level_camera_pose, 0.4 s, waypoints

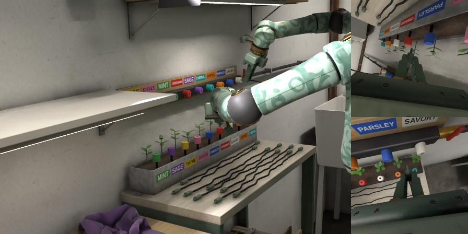R 283 217 1831, -28 87 41, 58 -18 79, 12. L 145 333 1601, 1 48 88, -100 0 1, 12. Base. Camera 1362, -1 20 98, 100 4 0
R571554708472587541558482579012 L536583650501548588400500501012 B500500500

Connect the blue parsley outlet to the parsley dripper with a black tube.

R570554708471587540555481581000 L536583652499545589400500499000
